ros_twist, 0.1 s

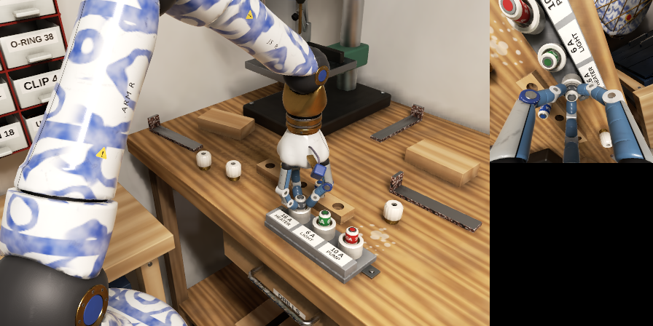R 533 -63 940, 0 0 -100, -17 99 0, 21, tips 0 -17 147, 16 10 147, -16 10 148. Base. Camera -102 -328 1445, 73 44 -53, 50 -87 -4

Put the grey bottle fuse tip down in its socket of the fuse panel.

twist: {linear: {x: 0.000, y: 0.000, z: 0.037}, angular: {x: 0.00, y: 0.00, z: 0.00}}
gripper: {position: 0.034}
thumb: {thumb_x: 0.000, thumb_y: -0.051, thumb_z: 0.000}
index: {index_x: 0.038, index_y: 0.023, index_z: 0.000}
middle: {middle_x: -0.035, middle_y: 0.023, middle_z: -0.005}
cmd_vel: {linear: {x: 0.000, y: 0.000}, angular: {z: 0.00}}
